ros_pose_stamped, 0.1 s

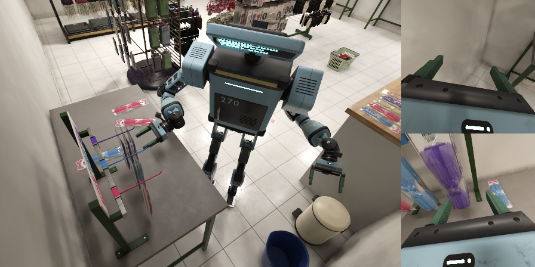R 386 -405 173, 78 -58 -23, -60 -80 0, 79. L 277 482 142, 96 -2 -28, -8 -98 -19, 110. Base. Camera 939 67 996, -64 -20 -74, -35 94 5
right_pose: {position: {x: 0.3862, y: -0.4055, z: 0.1733}, orientation: {x: 0.745, y: -0.248, z: 0.588, w: 0.196}}
right_gripper: {position: 0.0794}
left_pose: {position: {x: 0.2768, y: 0.4817, z: 0.1415}, orientation: {x: -0.794, y: 0.090, z: -0.599, w: 0.054}}
left_gripper: {position: 0.1100}
base: {forward: 0.0000, left: 0.0000, turn_left: 0.000}

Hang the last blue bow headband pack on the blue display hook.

right_pose: {position: {x: 0.3648, y: -0.4459, z: 0.1521}, orientation: {x: 0.792, y: -0.265, z: 0.520, w: 0.180}}
left_pose: {position: {x: 0.2769, y: 0.4816, z: 0.1415}, orientation: {x: -0.794, y: 0.090, z: -0.598, w: 0.054}}
